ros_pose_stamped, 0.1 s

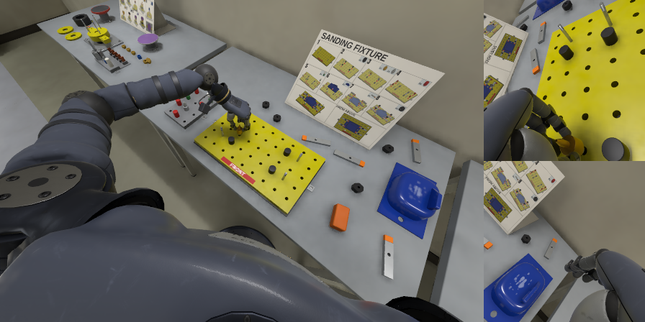R 361 -469 318, 0 0 -100, 100 -8 0, 96, tips 15 -12 123, 21 106 124, 4 106 125, -13 107 122, -28 104 102. L 510 184 67, 0 0 -100, -17 98 0, 9, tips 15 -29 124, 16 -63 125, 7 -45 63, -10 -43 56, -22 -42 50. Base. Head 21 61. Camera 111 23 580, 45 17 -88, 36 -93 0
right_pose: {position: {x: 0.3611, y: -0.4690, z: 0.3182}, orientation: {x: 0.735, y: 0.678, z: 0.001, w: 0.000}}
right_gripper: {position: 0.0960}
right_thumb: {thumb_x: 0.0150, thumb_y: -0.0121, thumb_z: 0.1231}
right_index: {index_x: 0.0211, index_y: 0.1057, index_z: 0.1242}
right_middle: {middle_x: 0.0040, middle_y: 0.1064, middle_z: 0.1253}
right_ring: {ring_x: -0.0125, ring_y: 0.1068, ring_z: 0.1216}
right_little: {little_x: -0.0282, little_y: 0.1044, little_z: 0.1022}
left_pose: {position: {x: 0.5099, y: 0.1841, z: 0.0674}, orientation: {x: 0.087, y: -0.996, z: 0.000, w: 0.000}}
left_gripper: {position: 0.0092}
left_thumb: {thumb_x: 0.0154, thumb_y: -0.0294, thumb_z: 0.1238}
left_index: {index_x: 0.0159, index_y: -0.0625, index_z: 0.1253}
left_middle: {middle_x: 0.0069, middle_y: -0.0448, middle_z: 0.0629}
left_ring: {ring_x: -0.0101, ring_y: -0.0432, ring_z: 0.0557}
left_little: {little_x: -0.0220, little_y: -0.0421, little_z: 0.0504}
base: {forward: 0.0000, left: 0.0000, turn_left: 0.000}
head: {pan: 0.364, tilt: 1.068}

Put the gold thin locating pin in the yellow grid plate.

right_pose: {position: {x: 0.3610, y: -0.4686, z: 0.3184}, orientation: {x: 0.735, y: 0.678, z: 0.001, w: 0.000}}
right_thumb: {thumb_x: 0.0149, thumb_y: -0.0120, thumb_z: 0.1231}
right_index: {index_x: 0.0211, index_y: 0.1056, index_z: 0.1243}
right_middle: {middle_x: 0.0039, middle_y: 0.1063, middle_z: 0.1253}
right_ring: {ring_x: -0.0126, ring_y: 0.1067, ring_z: 0.1216}
right_little: {little_x: -0.0282, little_y: 0.1043, little_z: 0.1022}
left_pose: {position: {x: 0.5100, y: 0.1840, z: 0.0633}, orientation: {x: 0.087, y: -0.996, z: 0.000, w: 0.000}}
left_gripper: {position: 0.0000}
left_thumb: {thumb_x: 0.0163, thumb_y: -0.0435, thumb_z: 0.1193}
left_index: {index_x: 0.0182, index_y: -0.0475, index_z: 0.1203}
left_middle: {middle_x: 0.0069, middle_y: -0.0443, middle_z: 0.0632}
left_ring: {ring_x: -0.0104, ring_y: -0.0427, ring_z: 0.0559}
left_little: {little_x: -0.0214, little_y: -0.0417, little_z: 0.0507}
